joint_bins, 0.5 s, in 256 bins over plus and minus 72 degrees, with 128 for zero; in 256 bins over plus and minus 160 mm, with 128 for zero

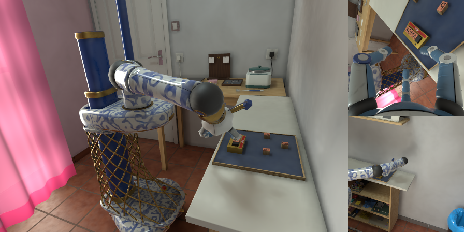R joints 64 81 74 53 -25 97 74, 535 -203 119, -3 77 -64, 3 -64 -77, 69, tips 0 -43 147, 37 21 147, -37 21 147. Torso joints 508. Base. Camera 667 -813 418, -42 83 -37, 91 42 -8

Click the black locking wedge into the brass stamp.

done
